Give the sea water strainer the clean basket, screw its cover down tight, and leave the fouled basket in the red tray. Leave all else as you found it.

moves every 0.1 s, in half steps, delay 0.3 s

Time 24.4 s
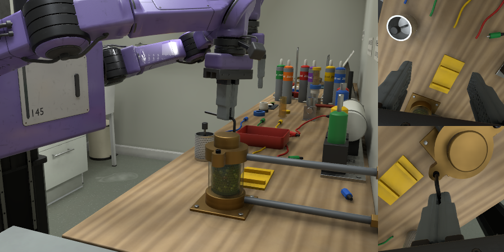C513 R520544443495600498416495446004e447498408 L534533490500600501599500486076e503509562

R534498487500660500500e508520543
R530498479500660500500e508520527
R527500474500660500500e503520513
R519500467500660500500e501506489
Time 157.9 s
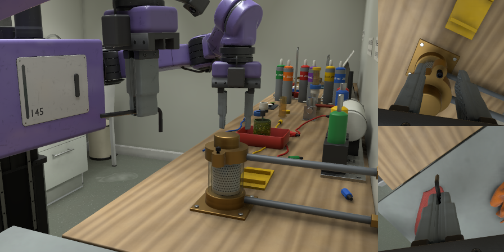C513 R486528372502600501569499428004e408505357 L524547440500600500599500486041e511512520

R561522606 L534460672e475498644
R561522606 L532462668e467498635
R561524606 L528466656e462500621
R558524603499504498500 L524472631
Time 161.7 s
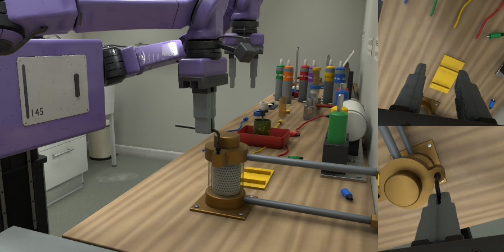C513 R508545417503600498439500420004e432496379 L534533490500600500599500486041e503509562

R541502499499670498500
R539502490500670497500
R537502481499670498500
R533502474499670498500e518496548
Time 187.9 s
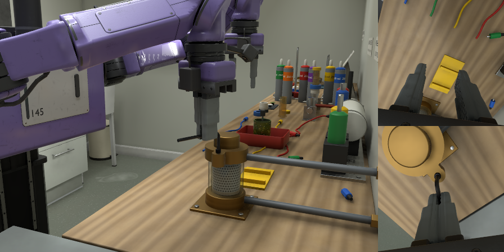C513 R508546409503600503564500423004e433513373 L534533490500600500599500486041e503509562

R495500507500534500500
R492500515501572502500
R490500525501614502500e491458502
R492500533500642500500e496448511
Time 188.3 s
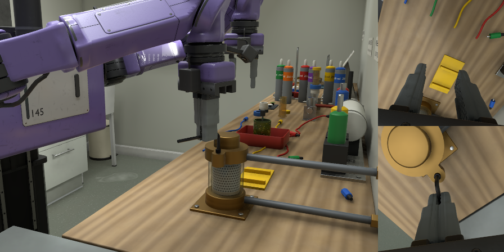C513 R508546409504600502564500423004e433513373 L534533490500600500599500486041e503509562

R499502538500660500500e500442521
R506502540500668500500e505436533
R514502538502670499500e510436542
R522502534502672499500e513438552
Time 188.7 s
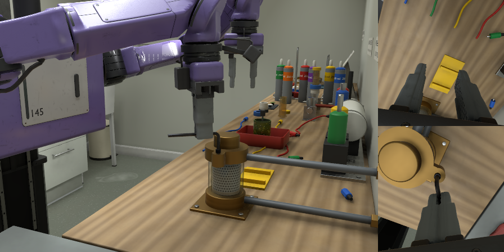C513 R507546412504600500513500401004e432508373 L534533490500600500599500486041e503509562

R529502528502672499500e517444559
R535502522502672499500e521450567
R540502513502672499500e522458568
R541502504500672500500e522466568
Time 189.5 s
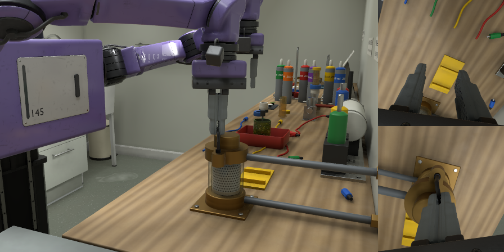C513 R514546420499600497400499507004e436491389 L534533490500600500599500486041e503509562

R522500465499672498500e508492533
R514500461499672498500e501490523
R504500459499670498500e495482512
R496500459500670500500e487476506
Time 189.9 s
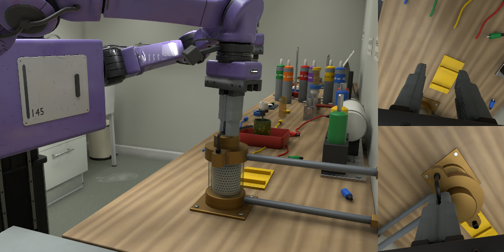C513 R519546417496600499443499582004e439489398 L534533490500600500599500486041e503509562

R486500462498670501500e481466503
R478500466498672501500e474458504
R471500472498672501500e467450508
R465500478498672501500
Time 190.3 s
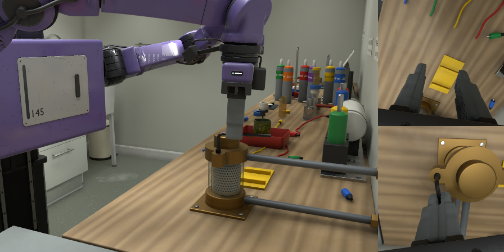C513 R520546411497600502528499596004e439487400 L534533490500600500599500486041e503509562

R461500486501672502500
R459500496501672502500
R460500506501672502500
R461500513501668502500e466450559
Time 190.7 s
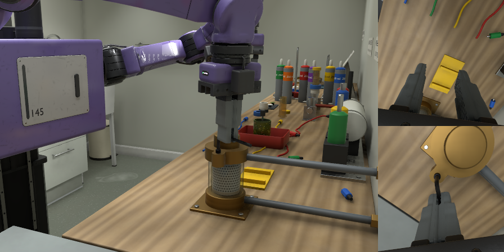C513 R516546406499600503592499539004e434480401 L534533490500600500599500486041e503509562

R468500518501650502500e475462559
R476500518501624502500e479472552
R486494515501582502500
R492486509501542502500
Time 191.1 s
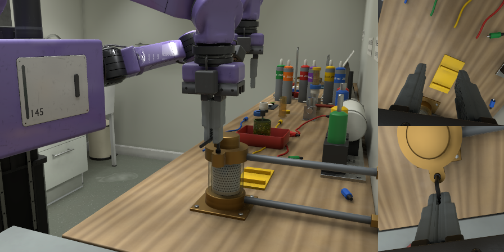C513 R510546407503600503588499453004e429471408 L534533490500600500599500486041e503509562

R500486500501498502500
R506488495500460500500
R515494487500416500500
R522498483500378500500
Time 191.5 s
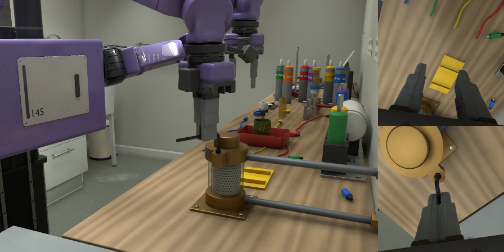C513 R508546409503600502560500420004e426467415 L534533490500600500599500486041e503509562

R531500484500354500500
R536500487500342500500e534550441
R539500496500338500500e538558449
R538498504502336499500
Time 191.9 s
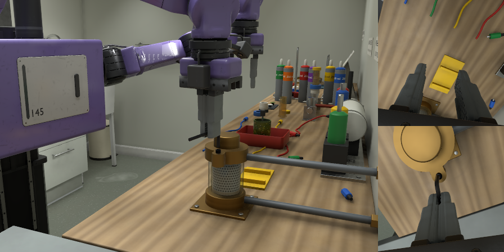C513 R510545407502600503588500452004e427469410 L534533490500600500599500486041e503509562

R536500511502336499500
R531500518502336499500
R527500525499336498500
R520500533499334498500
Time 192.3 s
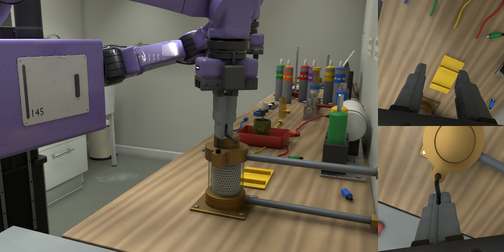C513 R516544407498600504594500533004e433477402 L534533490500600500599500486041e503509562

R513500536499334498500e521534497
R506500537500334500500e515528493
R497500537500334500500e507520483
R491500535500336500500e500512479
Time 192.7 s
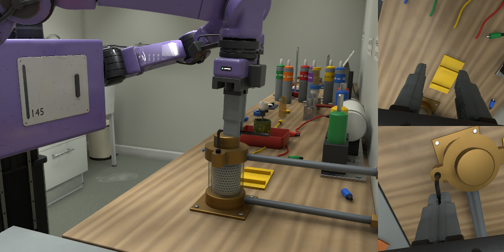C513 R520545410497600501537500593004e438484401 L534533490500600500599500486041e503509562

R481500533500336500500e492508470
R474500531500336500500e488506462
R469498522500334500500e484510451
R466498516500334500500e481514445
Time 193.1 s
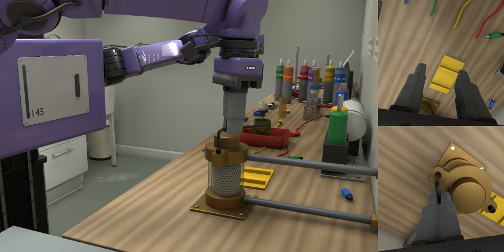C513 R520545416497600498454500589004e439488400 L534533490500600500599500486041e503509562

R461500507500334500500e480520438
R460500500500334500500e479528433
R461498492500334500500e478536432
R466498485500334500500e480546435
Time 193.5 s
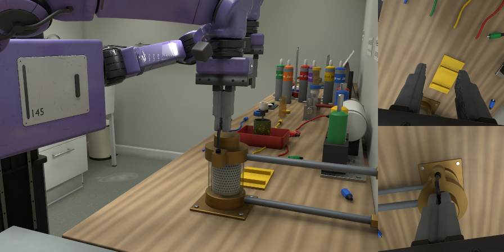C513 R515545420499600496403500523004e437489393 L534533490500600500599500486041e503509562

R469498477500336500500e484554439
R475500471500336500500e485562444
R483500465500336500500
R488500462500334500500
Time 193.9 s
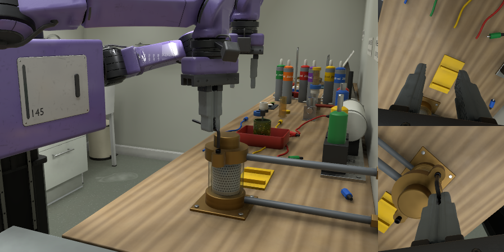C513 R510545419502600497419500441004e434494383 L534533490500600500599500486041e503509562

R497500460500334500500e496564471
R504500462500340500500e504562483
R508502469500366500500e510556494
R509504476500398500500
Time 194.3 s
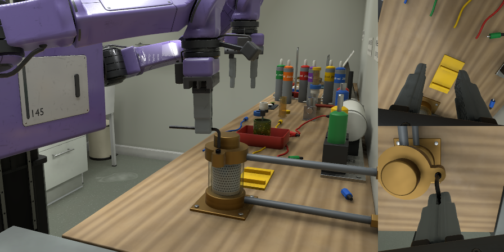C513 R507544414504600500491500400004e432503375 L534533490500600500599500486041e503509562

R507506486500438500500
R505508493
R502508499499486498500
R500510500
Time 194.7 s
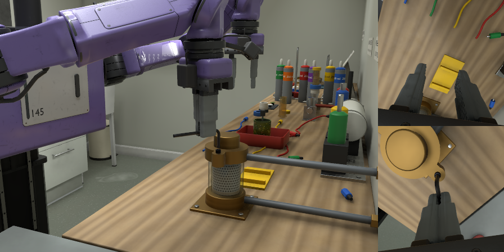C513 R508545409503600503556501417004e433511373 L534533490500600500599500486041e503509562

hold
hold
R500502500
hold
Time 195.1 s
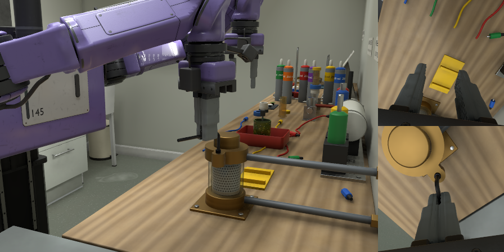C513 R508546409503600502564500423004e433513373 L534533490500600500599500486041e503509562

hold
R495500507500532500500
R492500515500568500500
R490500525500608500500e494460502
R492500531501634502500e494450508
R496500535501648502500e499444517
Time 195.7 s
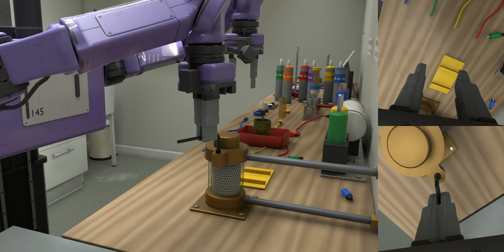C513 R508546409503600502562500422004e433514373 L534533490500600500599500486041e503509562

R503500537501656502500e502438527
R510500536502660499500e507438536
R519500534502662499500e513440545
R525500529502660499500e516444552
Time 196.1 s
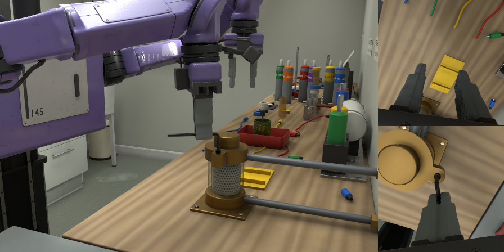C513 R507546413504600500506500400004e432507374 L534533490500600500599500486041e503509562

R531500523502660499500e519450558
R536500517500660500500e520458562
R538500510499662498500e521464564
R540500500499662498500e521470564
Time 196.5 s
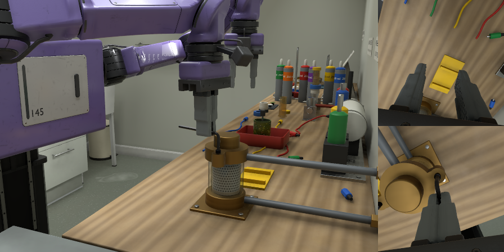C513 R509546418502600497431500428004e434497380 L534533490500600500599500486041e503509562

R540500491499662498500e519478561
R538500483499662498500e517484556
R534500473499660498500e515490548
R528500465499660498500e510492536
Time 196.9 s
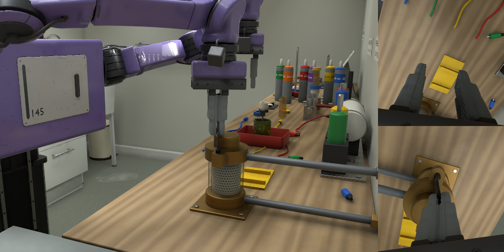C513 R514547420499600496400499503004e437491390 L534533490500600500599500486041e503509562

R521500460497656497500e507490526
R514500458496638498500e500490516
R507500462496614498500e497490508
R503500470497576500500e497494503
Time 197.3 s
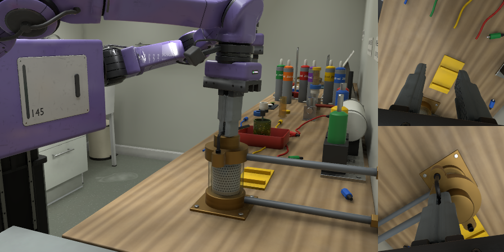C513 R519547417496600499435498576004e440490397 L534533490500600500599500486041e503509562

R500500479497544500500
hold
hold
hold
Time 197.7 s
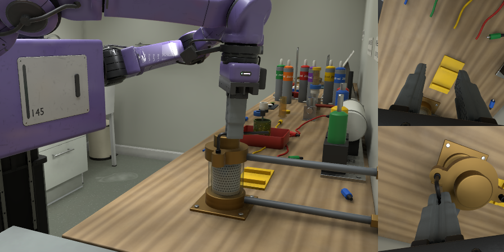C513 R521547413496600501492499600004e440488399 L534533491500600500599500486041e503509562

hold
R498500483497526500500
R496500477497548500500
R492500470497572500500
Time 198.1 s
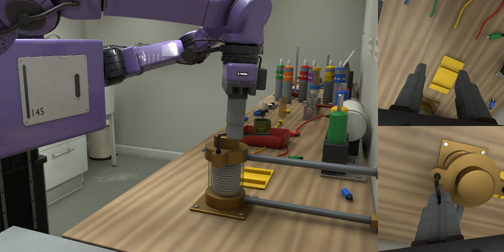C513 R521547413496600501500499600004e440488399 L534533491500600500599500486041e503509562

R487500466498588501500
R481500466498596501500
R477500467498598501500
R475500471497590503500
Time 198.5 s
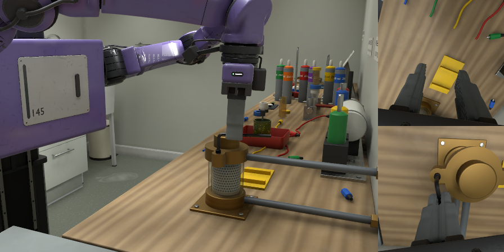C513 R520547411497600502522499598004e439487399 L534533491500600500599500486041e503509562

R475500474497576503500e482476497
R477500480498554504500e486484496
R480500483e490492495
Re495496497
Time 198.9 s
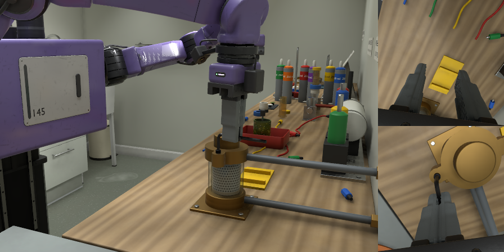C513 R519547409499600504563498578004e436483399 L535534491500600500599500486041e503509562

hold
hold
hold
R493500495497494503500
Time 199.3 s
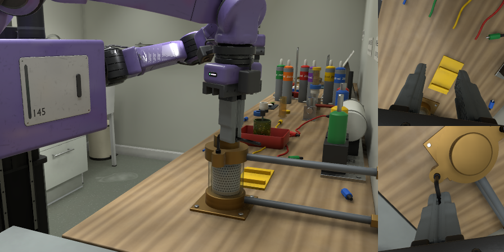C513 R518547408499600504574498567004e435481399 L535534491500600500599500486041e503509562

R501498502497482503500
R503498503497478503500
R503496503498478501500
R503494503498480501500
R503492503500482500500
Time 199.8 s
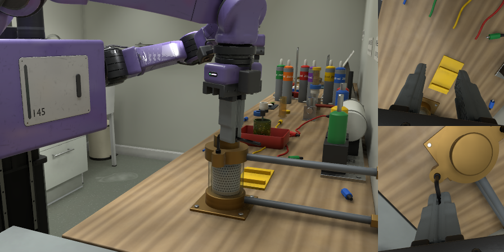C513 R518547408498600504573499568004e435482399 L534534490500600500599500486041e503509562

R501490504 L501500502
R501484504500490500500
R501480504500486500500
R504474507500474500500
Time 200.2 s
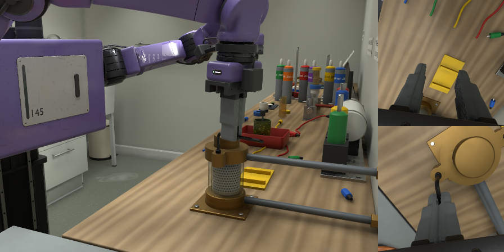C513 R519546408497600503566500575004e437483400 L534533490500600500599500486041e503509562

R506468513500448500500
R509462519500422500500 L499500498
R510464533500394500500
R511472546498372501500e520524517
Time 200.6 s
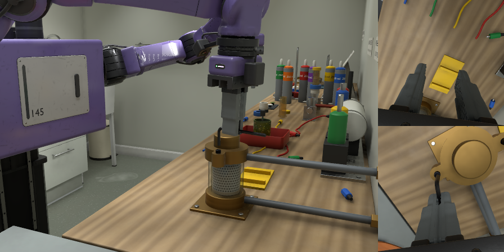C513 R519543409497600503560500580004e437483401 L534533490500600500599500486041e503509562

R509484562498358501500e521526518
R505492567500350500500
R498498568500346500500
R493498565500344500500
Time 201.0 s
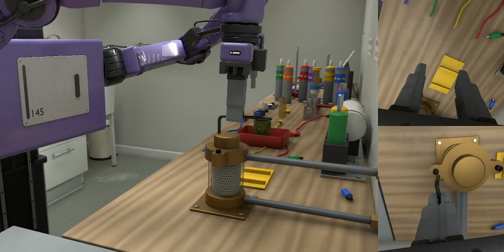C513 R521538413496600501518500598004e439485403 L534533490500600500599500486041e503509562

R484500561500344500500
R481500557500344500500e499506480
R478500551502344499500e498510470
R477500544502344499500e498516464
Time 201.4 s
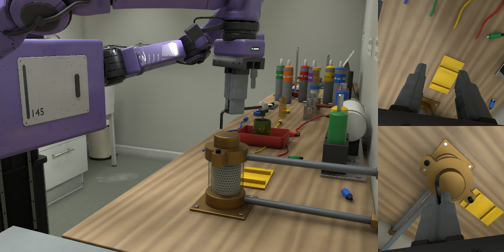C513 R521537423497600498443500582004e441488405 L534533490500600500599500486041e503509562

R476498537502344499500e498520462
R475498529500344500500e500526460
R477498523500344500500e501532462
R479498516500344500500e504538462
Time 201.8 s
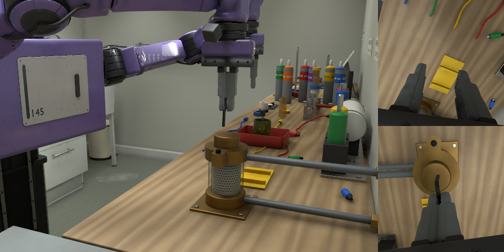C513 R518537431500600496401500515004e441489402 L534533490500600500599500486041e503509562

R485500510500344500500e505544466
R490500506500344500500e509550471
R496500501500344500500e511552480
R503500500500344500500
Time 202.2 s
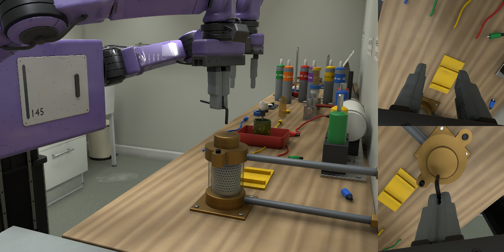C513 R515537435502600497421500439004e441493396 L534533490500600500599500486041e503509562

R510502496500344500500e518558500
R517506496500346500500e522562510
R520512493500352500500
R522518489500364500500
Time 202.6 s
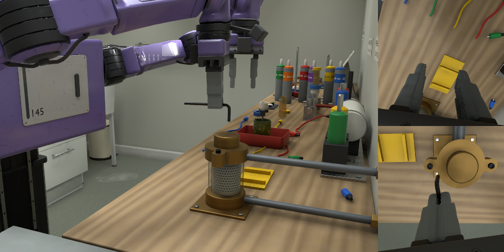C513 R513537436504600500490500401004e442501392 L534533490500600500599500486041e503509562

R519520489500390500500
R515518490500420500500
R508512493500450500500
hold
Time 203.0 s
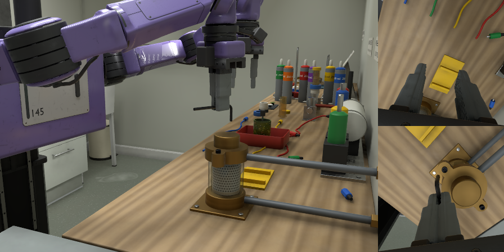C513 R516538435503600503563500422004e446509394 L534533490500600500599500486041e503509562

hold
hold
hold
hold
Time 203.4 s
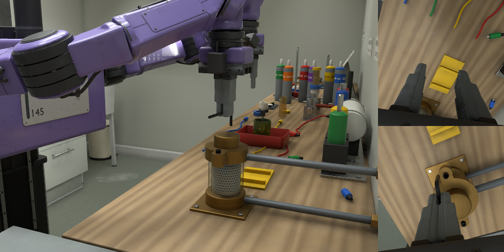C513 R518541434502600503586500448004e447513395 L534533490500600500599500486041e503509562

R503502497502494499500
R506506492500488497500
R512512487499480498500e502522506
R515516481499476498500
R515518484500478500500
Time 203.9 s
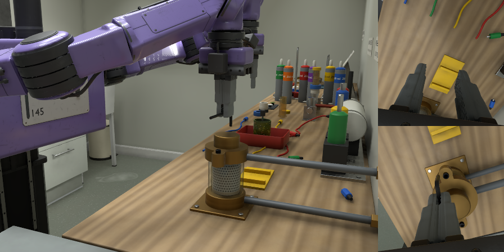C513 R518541434502600504587500451004e447513395 L534533490500600500599500486041e503509562

R511516488500484500500
R505514493
R502512496
R500510497
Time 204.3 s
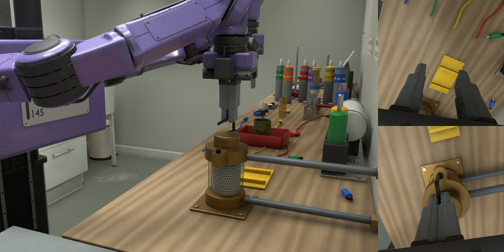C513 R520543431502600504592500461004e448516396 L534533490500600500599500486041e503509562

R500508500
R500506500
hold
hold
